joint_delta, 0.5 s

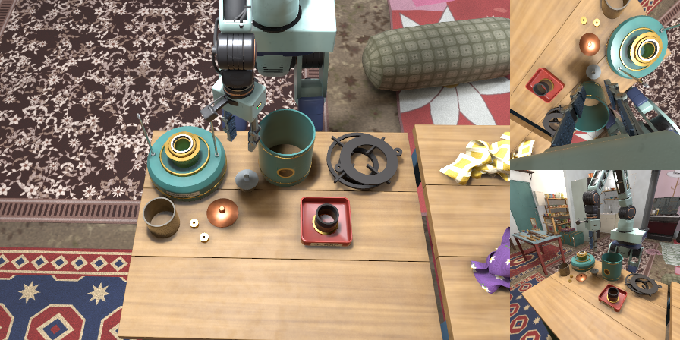R joints 30 18 23 122 -12 43 30, 416 -67 238, -1 -1 -100, -49 -87 2, 45. Torso joints 388. Base. Camera 1042 11 1134, -51 -4 -86, -4 100 -3

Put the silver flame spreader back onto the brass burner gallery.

R437648434525395328595486 B500500500
